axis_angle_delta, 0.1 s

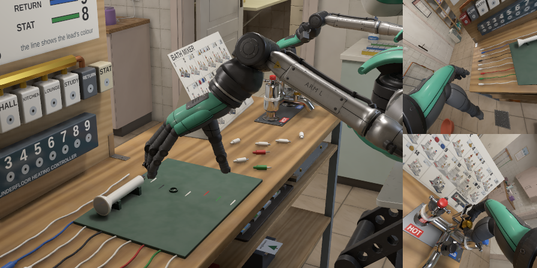R 553 -575 164, 10 -17 -98, 99 8 9, 19, tips 14 30 124, 24 62 125, 7 65 125, -10 43 56, -22 42 50. L 311 494 273, 1 0 -100, -88 -47 -1, 96, tips 15 12 123, 21 -106 124, 4 -106 125, -13 -107 122, -28 -104 102. Base. Camera -101 1195 648, 45 -81 -36, -88 -48 0

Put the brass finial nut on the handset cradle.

right position: 0.1 0.0 0.0; rotation: -0.02 -0.02 -1.00 18.5; gripper: 0.4; thumb: 0.1 1.0 -0.3; index: -0.1 -0.3 -0.1; middle: 0.0 -0.6 -0.2; ring: 0.0 0.0 0.0; little: 0.0 0.0 0.0
left position: 0.0 0.0 0.0
base: 0.0 0.0 0.0
